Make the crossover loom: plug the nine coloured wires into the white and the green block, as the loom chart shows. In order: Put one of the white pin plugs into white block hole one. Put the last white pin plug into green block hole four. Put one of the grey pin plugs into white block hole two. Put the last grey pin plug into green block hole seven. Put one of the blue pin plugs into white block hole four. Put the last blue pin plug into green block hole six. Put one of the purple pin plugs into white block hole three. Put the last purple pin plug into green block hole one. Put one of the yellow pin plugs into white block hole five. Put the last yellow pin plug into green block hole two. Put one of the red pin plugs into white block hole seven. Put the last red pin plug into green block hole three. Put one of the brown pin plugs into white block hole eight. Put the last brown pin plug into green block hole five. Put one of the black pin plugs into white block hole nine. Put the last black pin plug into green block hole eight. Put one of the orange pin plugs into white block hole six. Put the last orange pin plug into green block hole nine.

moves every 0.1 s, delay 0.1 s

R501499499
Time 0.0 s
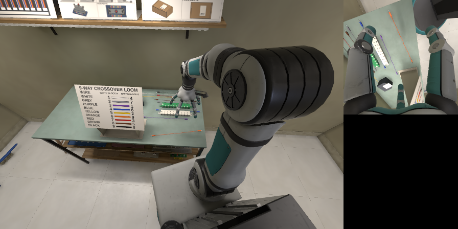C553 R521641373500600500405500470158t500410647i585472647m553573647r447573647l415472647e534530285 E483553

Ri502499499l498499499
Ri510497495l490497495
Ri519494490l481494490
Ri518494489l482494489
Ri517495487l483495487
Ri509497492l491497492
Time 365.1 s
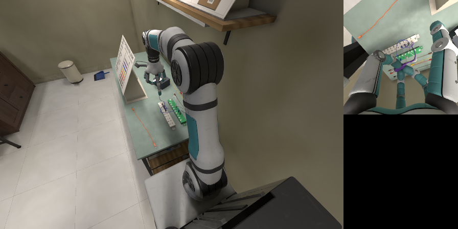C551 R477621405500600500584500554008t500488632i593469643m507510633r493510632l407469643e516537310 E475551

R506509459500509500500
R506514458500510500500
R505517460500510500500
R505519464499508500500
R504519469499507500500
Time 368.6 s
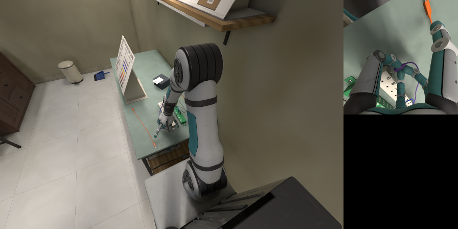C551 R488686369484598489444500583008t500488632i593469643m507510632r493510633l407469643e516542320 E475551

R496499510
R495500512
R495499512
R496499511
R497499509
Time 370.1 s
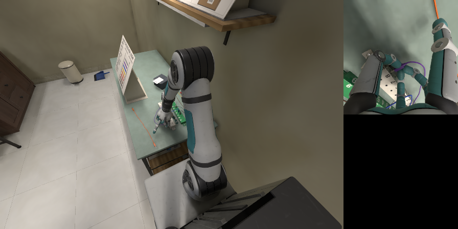C551 R487689379487599490444501583008t500488633i599468640m508510633r493510633l402468640e514546326 E475551

R504495500505500494500i504499497l495499497
R504493501506500492500t500502498i503499498m499499499l496499498
R505493502506500491500i503499498l497499498
R505493502507500490500t500502499
R506494502507499490500
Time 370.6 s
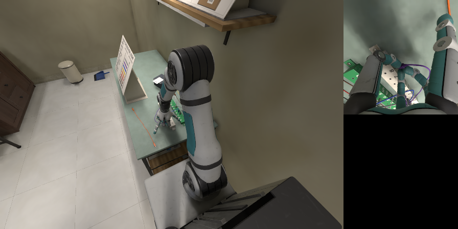C551 R489686380502600501444500583008t500488633i604466637m507510632r494511633l398467638e512543321 E475551

R506495502507500490500l497499498
R506496503507500490500i501500499r501498499
R506497503506500490500
R506498503506500491500
R506499503506500492500
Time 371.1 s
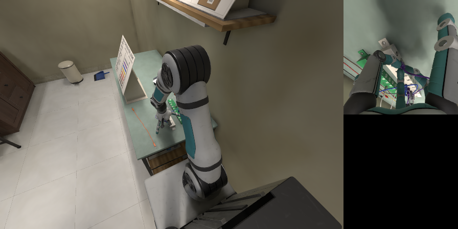C551 R493685382520597514444500583007t500489633i605466636m508510632r494509632l395466636e509543319 E475551

hold
hold
hold
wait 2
R502500499
hold
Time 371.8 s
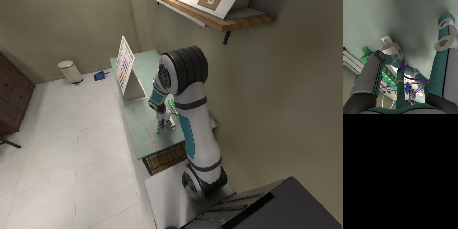C551 R493685383524596516444500583007t500489633i605466636m508510632r494508632l395466636e508543319 E475551

hold
hold
R498494497t500504497i501499499m497497498r502498498l499500499
R496486496t500507495i498501502m495495496r503496496l502501502
R497476498499500501500t500509493i494502504m494492494r505494494l505502504
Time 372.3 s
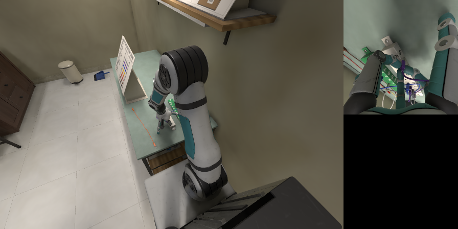C551 R493683382524596516444500583006t500489633i605466635m507510632r494508632l395466636e508542316 E475551

R500468501497500504500t500509493l506502504
R502461504493500509500i493502504
R503456506490501514500i493502504r503497498l504501503
R502453512491503514500i493502504l506502503
R501454518493505512500i494502503m494490493l504501503
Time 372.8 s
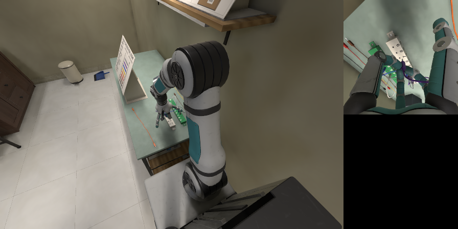C551 R492663383509599506445500583003t500490632i596469642m507511633r496504629l401468641e518536307 E475551

R501456525496509507500t500509493i495502503l501500501
R501458531498512503500l501500500
R501461534499517501500r504497497l497499498
R502465535500522500500l498499498
R502477533500531500500i499500500l501500500
